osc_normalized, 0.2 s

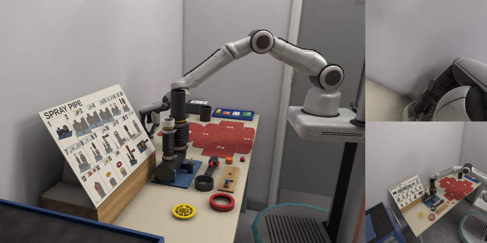R 889 72 67, 12 -3 -99, 94 -32 12, 0, tips 22 57 176, 34 74 178, 9 78 178, -14 58 81, -31 59 73. Base. Camera 563 1388 586, 11 -94 -32, -99 -12 1

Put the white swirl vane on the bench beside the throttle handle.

[0.000, 0.000, 0.000, 0.000, 0.000, 0.000, 1.00, 0.000, 0.000, 0.000, 0.000, 0.000, 0.000, 0.000, 0.000, 0.000, -0.006, 0.009, -0.002, 0.000, 0.000, 0.000, 0.000, 0.000, 0.000]
